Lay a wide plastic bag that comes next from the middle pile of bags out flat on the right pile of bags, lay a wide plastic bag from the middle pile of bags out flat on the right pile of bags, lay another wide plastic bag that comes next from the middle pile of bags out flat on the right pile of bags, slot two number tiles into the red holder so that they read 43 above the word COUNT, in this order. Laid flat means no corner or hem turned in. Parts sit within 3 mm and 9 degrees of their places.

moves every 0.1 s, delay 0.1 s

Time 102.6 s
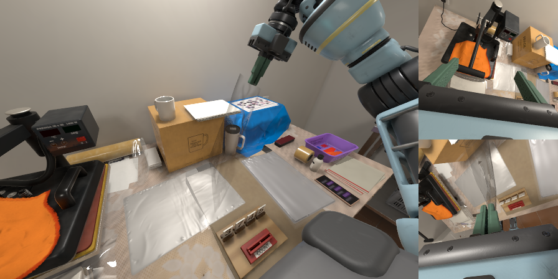C533 R532519363464593498593536506003e592515318 L377497241480564574587477544110e377519149 E471534

R527496507500518501500
R526497508500518501500
R525497509500519500500
R525497510501519500500
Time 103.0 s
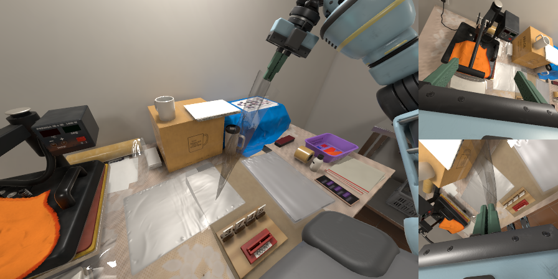C533 R544517367463593508590537480003e599517315 L377497241480564574587477544110e377519149 E471534

R524497512501519500500
R524497514501519501500
R522498516501519501500
R522499517501519501500
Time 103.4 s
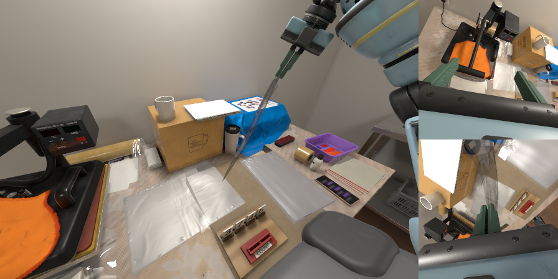C533 R555516372466592519581539455003e602517313 L377497241480564574587477544110e377519149 E471534

R521498517501518501500
R521498517501518501500
R520499520501519500500
R519499524502519500500
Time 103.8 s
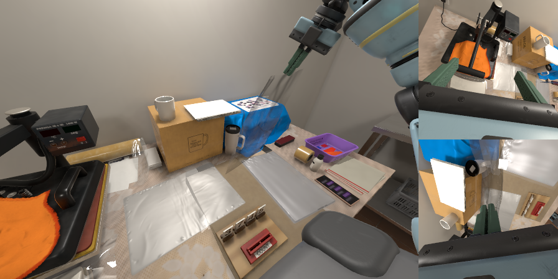C533 R564516379472592529564540435003e603517312 L377497241479564574587477544110e377519149 E471534

R515499530502518501500
R513499534502518502500
R508501536503516501500
R505503537504513501500
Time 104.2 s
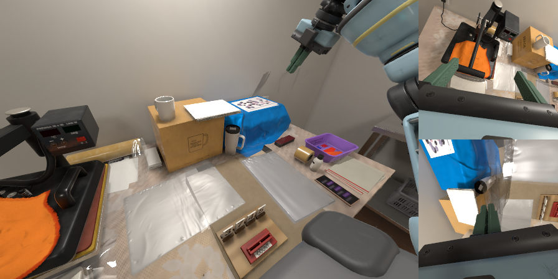C533 R571515392479590537544543421003e596514315 L377497241479564574587477544110e377519149 E471534

R501506533503510501500
R498509526503506500500
R496513519502503500500
R498516512
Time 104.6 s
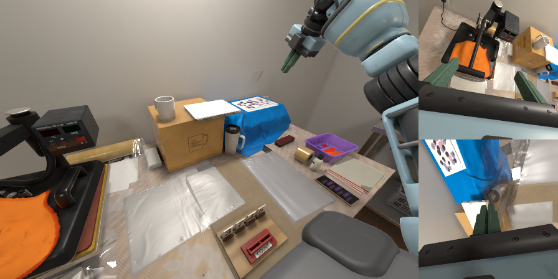C533 R571518405483589543533546418003e588513319 L377497241479564574587477544110e377519149 E471534

R500517502501501501500
R503517493
R508517481
R511517471
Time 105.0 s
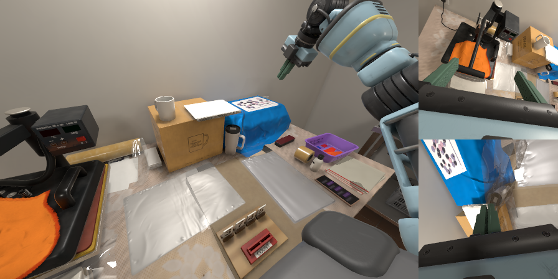C533 R572526405484588545532547418003e598520317 L377497241480564574587477544110e377519149 E471534

R515517463501499501500
R517518457
R518519454501500501500
R518520454501500501500
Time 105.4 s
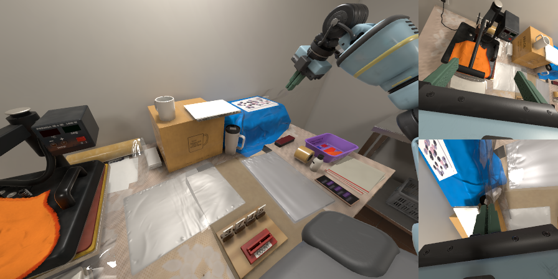C533 R578533389483587546532549419003e617532305 L377497241480564574587477544110e377519149 E471534

R518523455501500501500
R518526456501500501500
R516530458501499501500
R515534460501499501500
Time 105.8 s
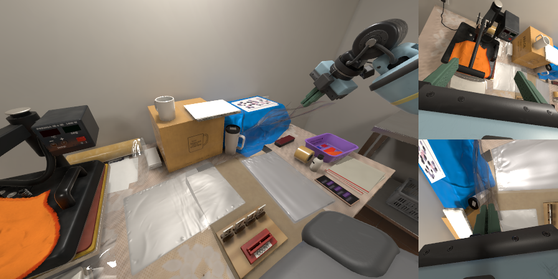C533 R585544370482585549531552420003e630543288 L377497241480564574587477544110e377519149 E471534

R515537463501500501500e520530454
R514538466501500501500
R513540469502499501500
R512543471502499501500
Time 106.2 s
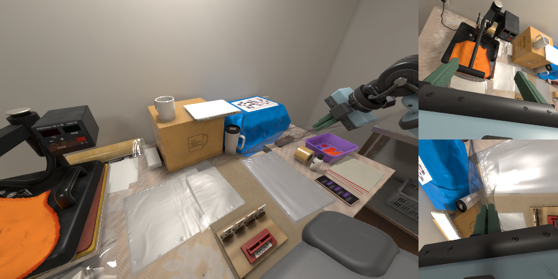C533 R591560354481584551530555422003e637556268 L377497241480564574587477544110e377519149 E471534

R510543473502500502500e504526452
R510542475503500502500e499527454
R509541477504500502500e496526452
R509541477505500502500e492524450
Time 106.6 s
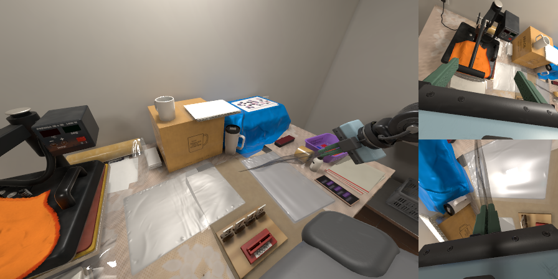C533 R596579343479581555529559425003e638567247 L377497241480564574587477544110e377519149 E471534

R509539478506500502500e488524450
R508539479506500503500e487514450
R507538481506500503500e489499453
R507537483507500503500e494478457
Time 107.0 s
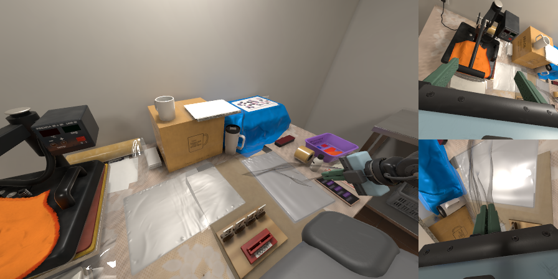C533 R599596333476575562527566430003e633572225 L377497240479564574587477544110e377519149 E471534

R506535484507499503500e501457466
R506532486507500503500e504452482
R505531488507500504500e503465490
R504531489508500504500e501480496
